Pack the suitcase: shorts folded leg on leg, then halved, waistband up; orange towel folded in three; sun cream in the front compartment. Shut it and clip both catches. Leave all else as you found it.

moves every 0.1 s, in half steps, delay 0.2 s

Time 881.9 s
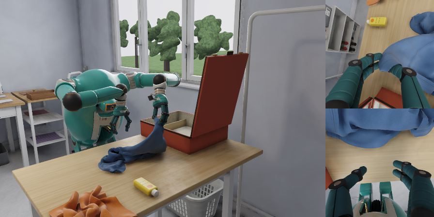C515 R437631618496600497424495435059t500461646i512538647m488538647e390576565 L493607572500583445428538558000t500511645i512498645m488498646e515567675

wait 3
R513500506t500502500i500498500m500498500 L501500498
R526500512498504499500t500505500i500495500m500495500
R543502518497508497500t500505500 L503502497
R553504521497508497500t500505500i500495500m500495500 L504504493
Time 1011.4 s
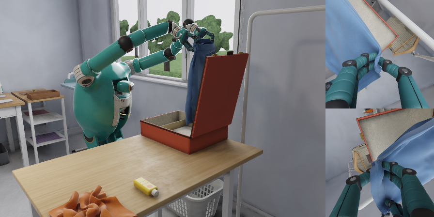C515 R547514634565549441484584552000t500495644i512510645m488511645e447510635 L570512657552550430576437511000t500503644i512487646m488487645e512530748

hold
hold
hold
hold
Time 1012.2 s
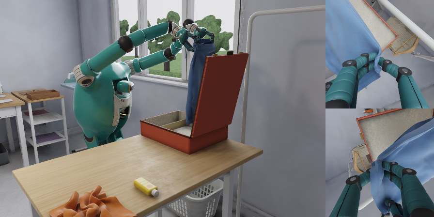C515 R547514634565549441484584552000t500495644i512510645m488511645e447510635 L570512657552550430576437511000t500502644i512487646m488487645e512530748

hold
hold
hold
hold
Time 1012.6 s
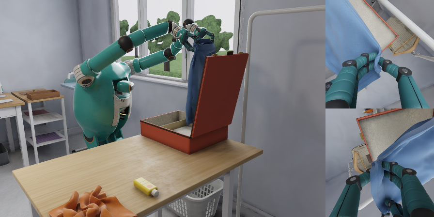C515 R547514634565549441484584552000t500495644i512510645m488511645e447510635 L570512657552550430576437511000t500502644i512487646m488487645e512530748

hold
hold
hold
hold
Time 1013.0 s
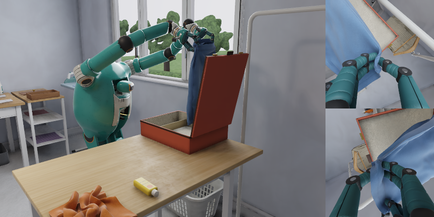C515 R547514634565549441484584552000t500495644i512510645m488511645e447510635 L570512657552550430576437511000t500502644i512487646m488487645e512530748

hold
hold
hold
hold
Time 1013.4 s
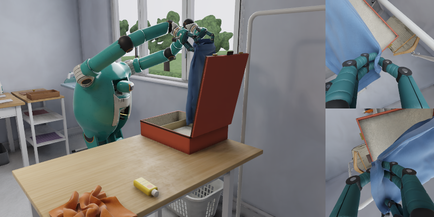C515 R547514634565549441484584552000t500495644i512510645m488511645e447510635 L570512657552550430576437511000t500502644i512487646m488487645e512530748

hold
hold
hold
hold
hold
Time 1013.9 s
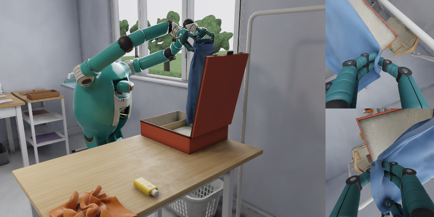C515 R547514634565549441484584552000t500495644i512510645m488511645e447510635 L570512657552550430576437511000t500502644i512487646m488487645e512530748

hold
R489500507500502500500 L493500504500504502500
R478500513500504502500 L485502507500506502500
R470498519501508504500 L478502511501508504500
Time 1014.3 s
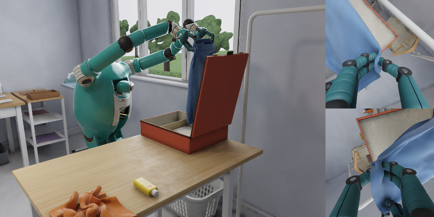C515 R546514635564549441484584552000t500495644i512510645m488511645e447510635 L569512657551550430577437510000t500502644i512487646m488487645e512530749

R464500523501510504500 L472506513501510506500
R466502520499512506500 L476508510499512506500
R474504514499512506500 L483512506499512506500
R486508509501508506500 L490516502503508505500
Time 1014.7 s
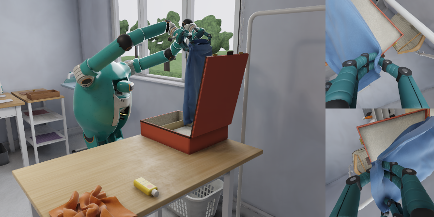C515 R539514639558551437485583554000t500495644i512510645m488511645e446508636 L564513659544552427580440505000t500502644i512487646m488487645e513531752

R492514502505504505500 L496520499505506503500
R496524499505504505500 L497528497505504503500
R498534498505502503500 L497536497505502505500
R498542500505500503500 L500540498507500505500
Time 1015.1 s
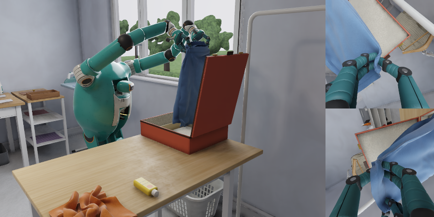C515 R536519640553556436484581557000t500495644i512510645m488511645e447509637 L562519659538556426582443499000t500502644i512487646m488487645e513534753

R498544498507500505500 L500542498507502503500
R498542498507500505500 L500542498505502503500
R500542498505502503500 L500540500505500505500
R502536498502502502500 L502534498505500503500
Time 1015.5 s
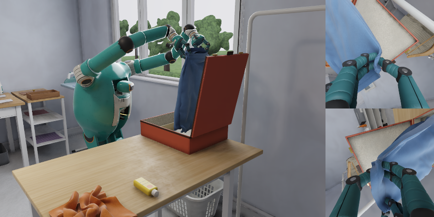C515 R536528640552560439482578560000t500495644i512510645m488511645e448512633 L562527659536560428583445496000t500502644i512487646m488487645e514537754

R505530495502500502500 L505532493
R510528490 L509530488
R513526485 L514528482
R517526478 L520526479
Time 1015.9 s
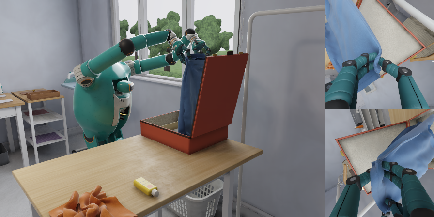C515 R538536638551561439481577562000t500495644i512510645m488511645e449515631 L564535657535562429584446495000t500502644i512487646m488487645e515541754

R521524475 L521522477
R521520475 L521520477
R519516477 L519516477
R516510482 L514510482
